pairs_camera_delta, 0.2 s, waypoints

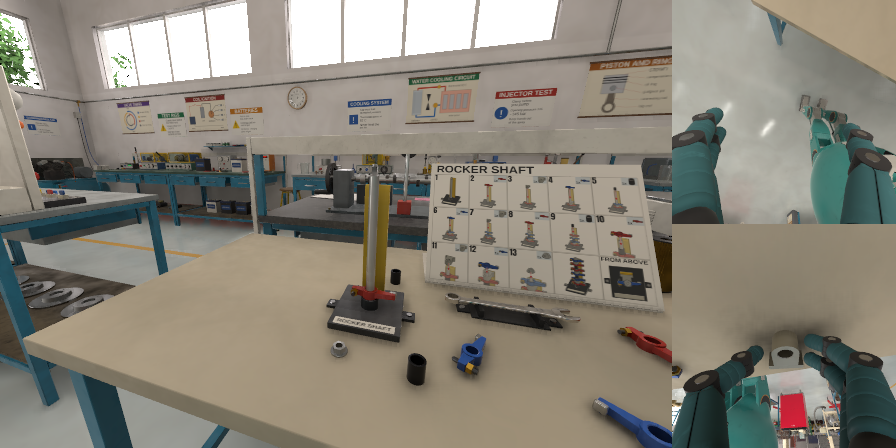R 515 218 190, -23 96 -16, 86 12 -50, 44, tips 0 -31 145, 12 30 146, -12 30 147. L -366 -85 83, -1 97 26, 100 -1 8, 126, tips 0 75 145, 12 -74 147, -12 -74 147. Base. Head 5 15. Camera 282, 0 -97 -26

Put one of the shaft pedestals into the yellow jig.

R: position x=+0 y=+1 z=+0 grip=+1 thumb thumb_x=+0 thumb_y=+0 thumb_z=+0 index index_x=+0 index_y=-1 index_z=+0 middle middle_x=+0 middle_y=+0 middle_z=+0
